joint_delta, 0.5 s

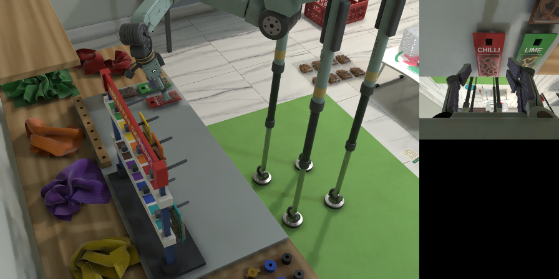R joints 55 101 -92 103 -68 98 46, 653 -31 828, -29 -1 -96, 4 -100 0, 72. Torso joints 601. Base. Camera 1017 1165 1742, -31 -67 -68, -91 41 0

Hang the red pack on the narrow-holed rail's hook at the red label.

R498482477503478481500500
